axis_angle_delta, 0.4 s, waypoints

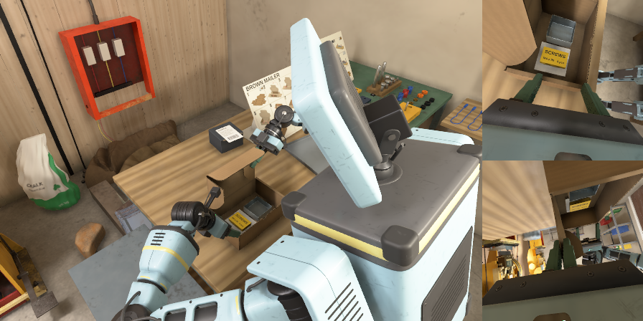R 523 -112 1009, -4 82 -57, -100 -3 1, 6. L 417 101 936, 0 -62 -78, -100 -3 1, 76. Base. Camera -103 518 1760, 57 -52 -64, -69 -73 -1

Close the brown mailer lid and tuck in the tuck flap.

right position: -1.3 0.1 0.0; rotation: -0.17 0.95 0.28 0.2; gripper: 4.4
left position: 0.1 -0.1 -1.5; rotation: 0.87 -0.46 0.18 1.3; gripper: 7.6
base: 0.0 0.0 0.0
